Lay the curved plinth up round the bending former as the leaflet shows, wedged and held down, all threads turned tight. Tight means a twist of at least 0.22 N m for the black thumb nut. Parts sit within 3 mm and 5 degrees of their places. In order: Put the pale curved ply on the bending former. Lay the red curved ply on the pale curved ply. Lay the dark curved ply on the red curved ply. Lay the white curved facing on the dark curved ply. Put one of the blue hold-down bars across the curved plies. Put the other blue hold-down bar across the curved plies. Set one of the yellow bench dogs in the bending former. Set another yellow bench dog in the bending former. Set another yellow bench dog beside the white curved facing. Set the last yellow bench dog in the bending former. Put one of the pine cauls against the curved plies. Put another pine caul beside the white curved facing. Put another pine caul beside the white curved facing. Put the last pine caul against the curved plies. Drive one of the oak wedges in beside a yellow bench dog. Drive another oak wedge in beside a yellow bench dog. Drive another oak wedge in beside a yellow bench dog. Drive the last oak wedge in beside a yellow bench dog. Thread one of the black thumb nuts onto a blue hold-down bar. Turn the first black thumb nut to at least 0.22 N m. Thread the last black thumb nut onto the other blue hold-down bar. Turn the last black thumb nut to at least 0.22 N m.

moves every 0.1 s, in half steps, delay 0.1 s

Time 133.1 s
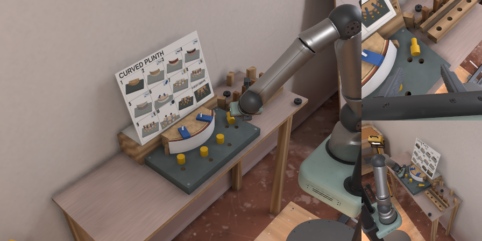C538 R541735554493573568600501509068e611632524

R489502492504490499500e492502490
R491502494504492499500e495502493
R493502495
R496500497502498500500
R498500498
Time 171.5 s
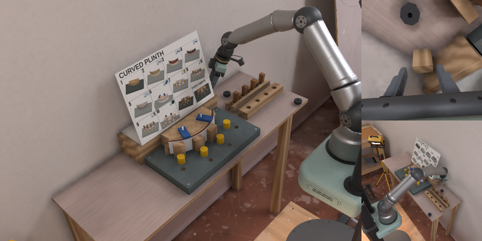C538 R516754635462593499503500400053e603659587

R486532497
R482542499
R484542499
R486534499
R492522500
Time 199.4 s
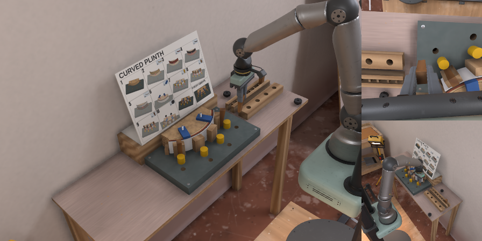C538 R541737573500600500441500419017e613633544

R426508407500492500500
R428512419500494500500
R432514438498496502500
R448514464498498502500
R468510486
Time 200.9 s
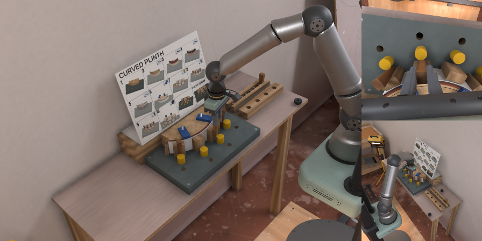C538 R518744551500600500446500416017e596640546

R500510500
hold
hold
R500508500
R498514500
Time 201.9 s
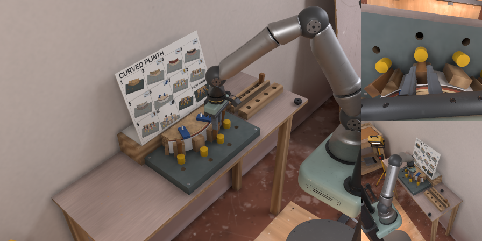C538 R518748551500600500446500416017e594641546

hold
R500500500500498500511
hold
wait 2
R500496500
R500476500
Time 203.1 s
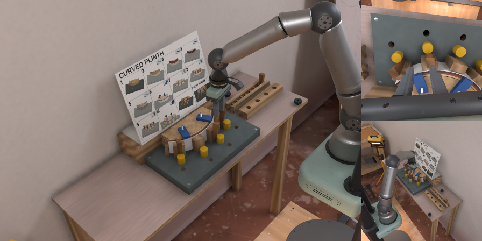C538 R523731560500600500445500417028e605636545

R563490608500506498500
R565496608500508498500
R564500606500506500500
R563502608500506500500
R563508608500506500500
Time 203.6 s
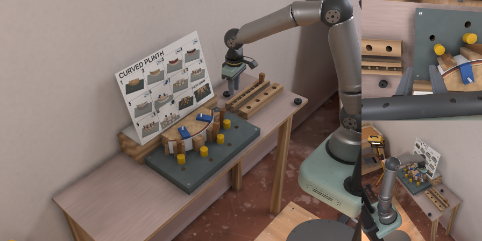C538 R541729589500600499440499420028e613634549

R563514608502506500500
R564520606502506498500
R564526604500506498500
R562532605500508500500
R562536603500508500500
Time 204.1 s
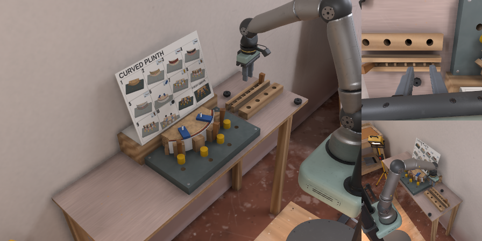C538 R559736618500600499435500424028e615637560

R560538601502506500500
R558540601502506500500
R556538594500506500500
R551536585500506500500
R539526562
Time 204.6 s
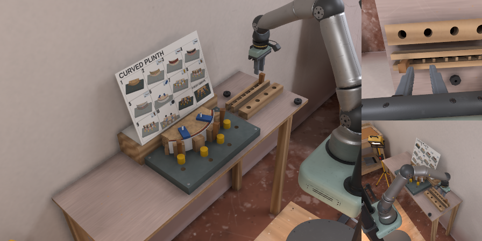C538 R574746645500600499431499428028e615645576

R525516541502502500500
R510508520
hold
hold
hold
R500514500
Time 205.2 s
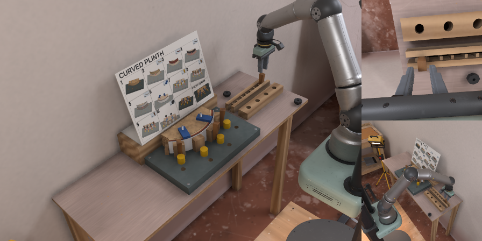C538 R578748650500600500430500428028e616647580

R500530498
R500540498e499514518
R500540500
R500532500
R498520500
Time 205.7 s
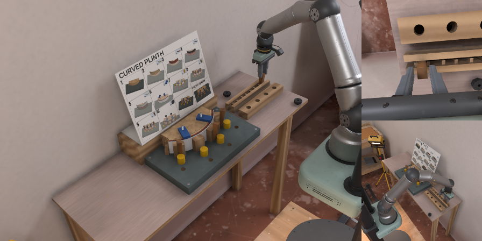C538 R578757650500600500430500428028e615650584

hold
R500502500
hold
hold
R500500500500502500472
hold
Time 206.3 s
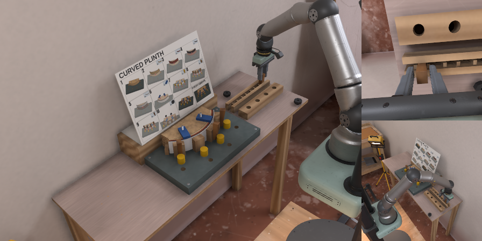C538 R578759650500600500430500428028e615651584

hold
hold
R500492500
R500478500
R500462500
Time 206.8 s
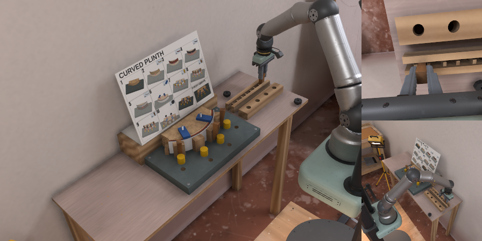C538 R578757650500600500430500429017e615650583

R500446500
R498446489
R493466472
R486480446498502498500
R478484421
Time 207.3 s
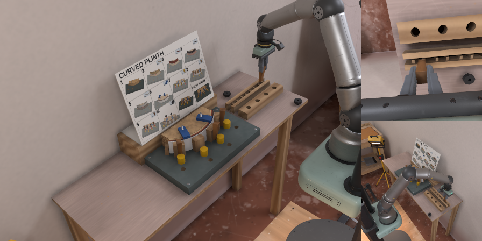C538 R577746646500600500430500429017e617646578

R474484399500504500500
R472484389
R471484387500504500500
R471484385498506500500
R469484386498506500500
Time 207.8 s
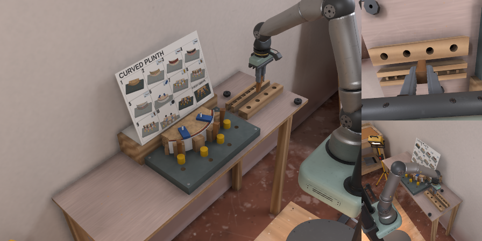C538 R568741614500600500426500432017e619635556

R467484386500504500500
R464486387500504500500
R458488390498504500500
R451490393498504500500
R445492394498506500500
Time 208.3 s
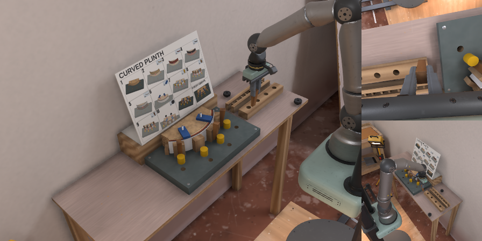C538 R557738583501600500424501435017e621631542

R440494397500506502500
R435496402500504502500
R428498405500504500500
R424502408498504500500
R419504413498506502500
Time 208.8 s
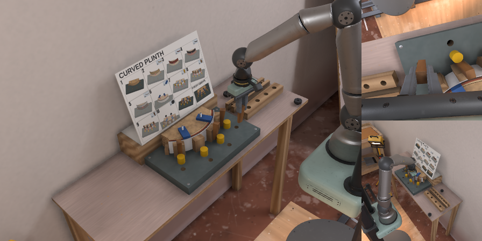C538 R538737556501600500421501439017e614632539

R416502415500506502500
R416504417500504500500
R414506417500504500500
R415508431500504502500
R415510455500504502500
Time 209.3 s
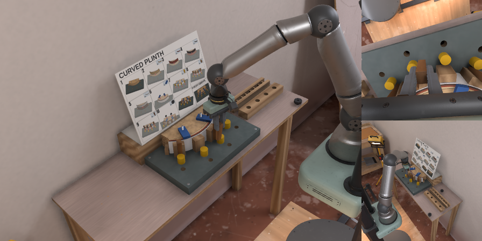C538 R517738536501600500418501443017e599637539

R427512486e439536511
R448514508
R472508517
R490504510
hold
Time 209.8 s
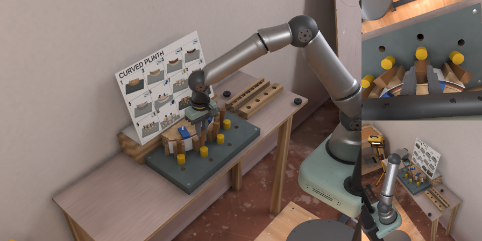C538 R503741534500600500417500444017e585646541

hold
hold
R497502504
R497504506
R497510504
R500514502
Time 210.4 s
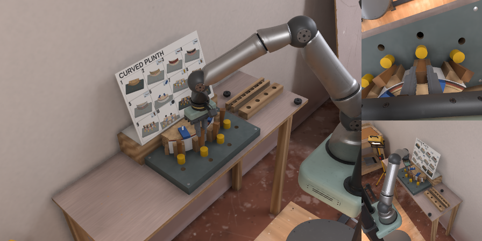C538 R502742535500600500417500444017e585646541

R500518500
R500518500
R500512500
hold
hold
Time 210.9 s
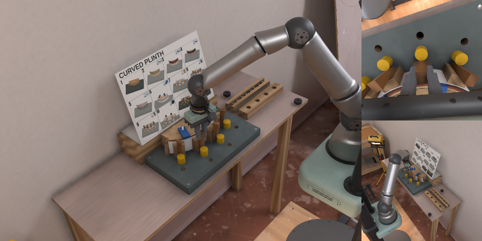C538 R502746535500600500417500444017e583647542

R500506500
R500512500
R500512500
R500508500
hold
hold
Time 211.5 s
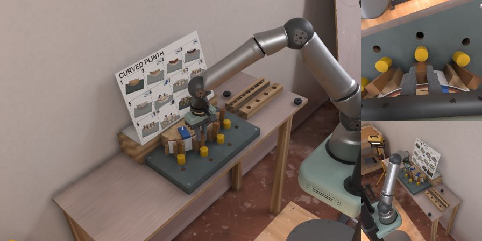C538 R502748535500600500417500444017e582648542

R500500500
hold
R500500500500500500526
hold
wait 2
R500496500
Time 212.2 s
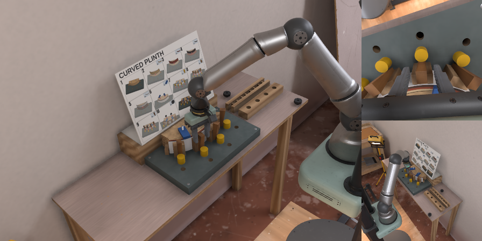C538 R502748535500600500417500444043e582648542

R500476500
R502450502
R511426518500488500500
R521418541500476498500
R537440572500466500500
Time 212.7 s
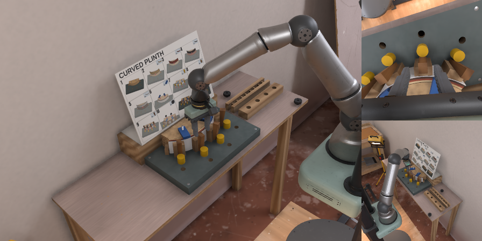C538 R504735538500600500421500439043e589643542

R551472597500460500500
R557490610500456498500
R554496612500454498500
R552506612500452500500
R550514615500452500500
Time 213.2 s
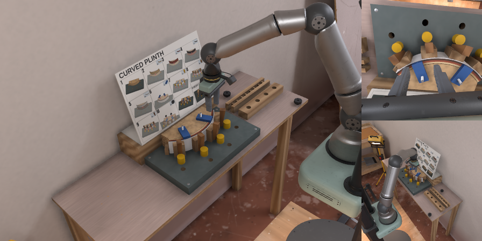C538 R518729565500600500451500413043e602638551

R544526614500454498500
R536536613500454500500
R529546613500454500500e506526566
R526554611502454500500
R518560607502458500500
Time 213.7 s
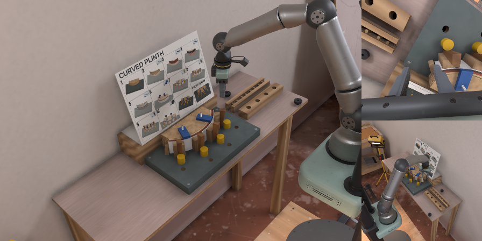C538 R528739597500600500493500400043e605644567

R517564605500462500500
R517566605500464500500
R517566605502464500500
R514560596502464500500
R512554588500468500500
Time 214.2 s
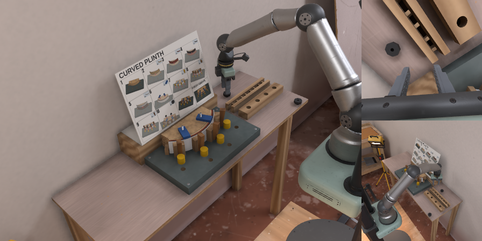C538 R533756626500600500530500405043e603658586

R510542567502476500500
R508528544502486500500
R504512521502494500500
hold
hold
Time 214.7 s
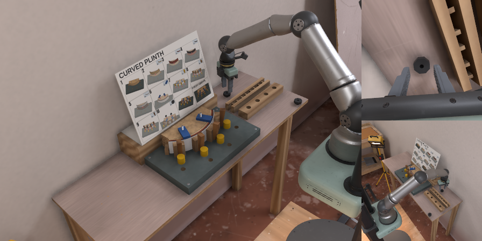C538 R535765639500600500545500411043e602666593

R498500498500500500500
R500502500
R500512498
R500522498
R498530498
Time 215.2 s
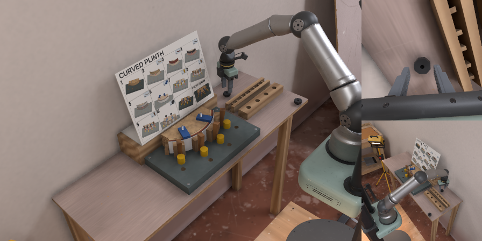C538 R535766639500600500545500411043e602667594

R498530500
R500524500
R500516500
hold
hold
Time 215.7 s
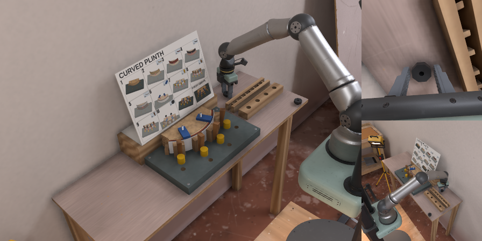C538 R535773638500600500545500411043e600669595

hold
R502500500500500500460
R500500500500500500460
R500500500500500500462
hold
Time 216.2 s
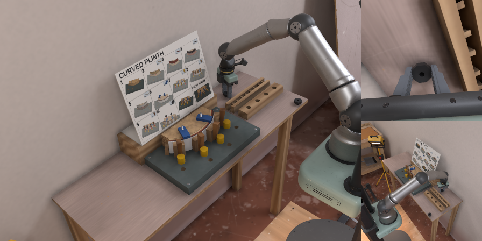C538 R535773638500600500545500411032e600669595

R502496500
R507480493500498500500
R514460482500496500500
R512442458500486500500
R504432434500476500500
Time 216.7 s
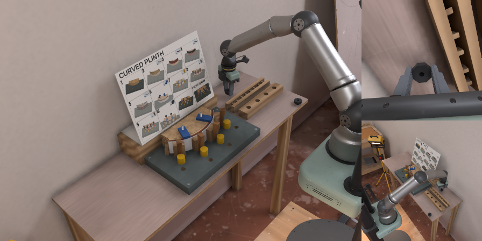C538 R537765634500600500549500413032e604662591

R494436413500462500500
R484444401498452500500
R481448397498448498500
R481448395500446498500e515464462
R479448394500444500500e515468464
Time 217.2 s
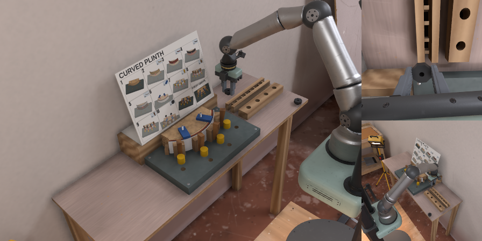C538 R533749607500600501582500443032e609649579

R477450396498442500500
R467454396498438500500
R457462396500434500500
R443470402500434500500
R432478406500434500500
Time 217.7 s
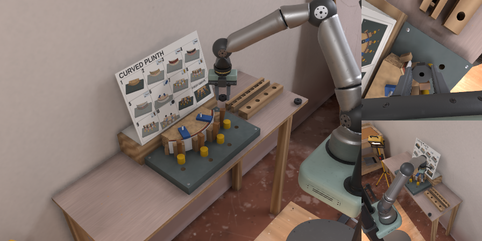C538 R523737579500600501600500499032e607645571

R423490414498434500500
R415496421500434500500
R408502426500434500500
R405506429500434500500
R410508436500440502500
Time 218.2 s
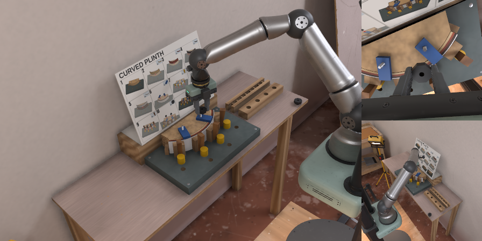C538 R499736557501600500580499560032e586657571

R420510448500452502500
R440514470500470502500
R457518490500484500500
R480510498
R494502499500498502500
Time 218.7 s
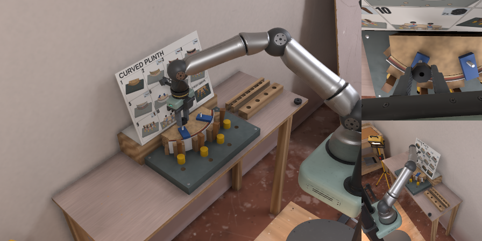C538 R485739550501600500562499579032e572668567

hold
hold
R500506500
R500508502
R498512502
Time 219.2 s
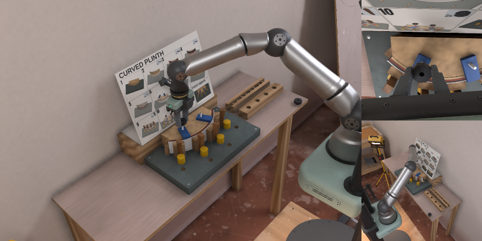C538 R485740550500600500561500579032e572668567

R498512500
R500516500
R500518500
R500514500500502500500
R500508500500510500500
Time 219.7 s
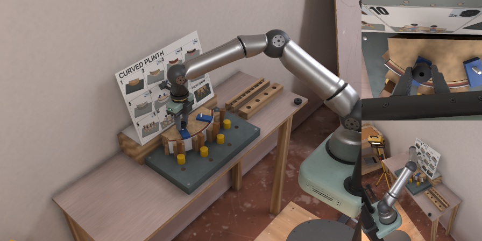C538 R484744550500600500562500579032e572670568

R500502500500548500500
R500498500500588500500e501488486
R500498500500608500500
R500498500500612500500
R500498500500612500500
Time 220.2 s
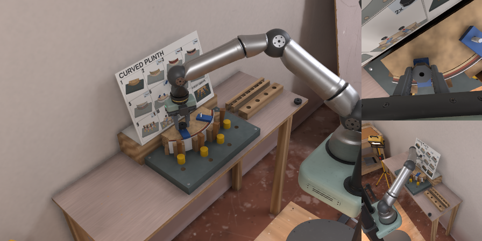C538 R484745550500600500599500512032e572666563

R502498500500610500500
R502498500500610500500
R502498500500612500500
R502498500500612500500
R502498500500612500500e500492480
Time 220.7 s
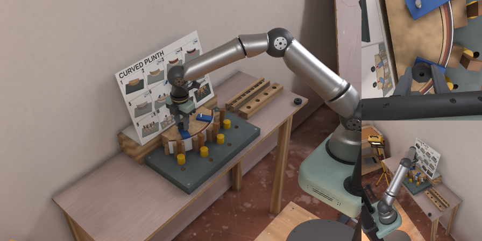C538 R484745550500600500559500419032e572662555

R502498500500612500500
R502498500500612500500
R502498500500612500500
R502498500500610500500
R502498500500610500500
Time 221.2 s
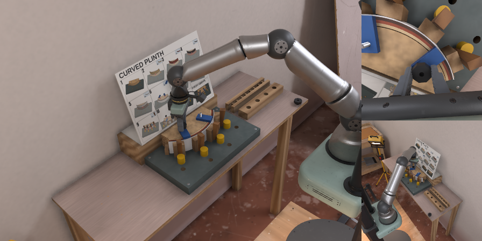C538 R484745550500600500458500409032e571660549

R500498500500612500500
R500500500500612500500
R500500500500612502500
R500500500500610500500
R500500500500612500500
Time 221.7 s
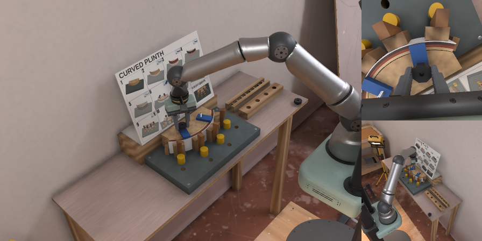C538 R484745550500600500400500493032e570659541

R500500500500612502500
R500500500500612502500
R500500500500612500500e497498481
R500500500500604502500
R500500500500564502500
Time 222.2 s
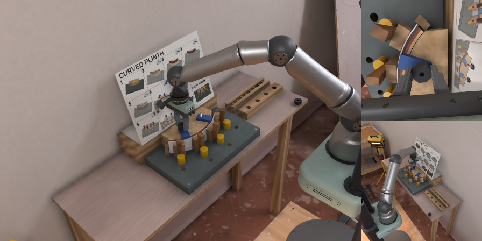C538 R484745550500600500445500583032e569658534

hold
hold
hold
R500500500500500500511
hold
hold
